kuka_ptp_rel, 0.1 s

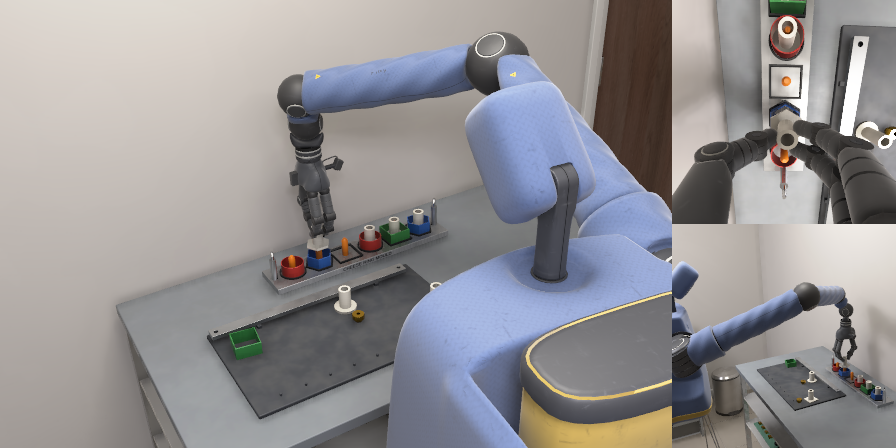R joints 113 6 -121 69 -73 31 -34, 917 15 924, -2 -1 -100, -100 -9 2, 16, tips 0 -19 176, 15 21 178, -15 18 177. Torso joints 563. Base. Camera -563 487 1822, 82 -29 -50, -36 -93 -6

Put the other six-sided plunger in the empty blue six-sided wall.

PTP_REL {A1 -0.05, A2 -0.35, A3 -0.27, A4 -0.37, A5 -0.24, A6 0.11, A7 -0.23}
GRIP(1.2)
